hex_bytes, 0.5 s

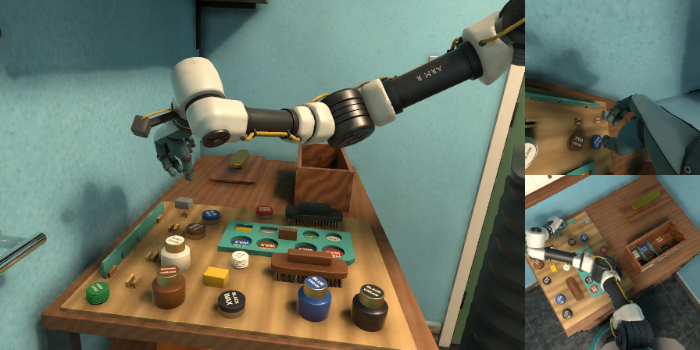R -154 233 687, 17 94 30, -74 -8 67, 25, tips 15 27 125, 24 67 125, 7 67 125, -10 40 66, -22 39 60. Base. Camera 395, 2 32 95, 100 -5 0

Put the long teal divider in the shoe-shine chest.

9C29748DD781A4A478BC9800800800800800800800800800800800800800800800800800800
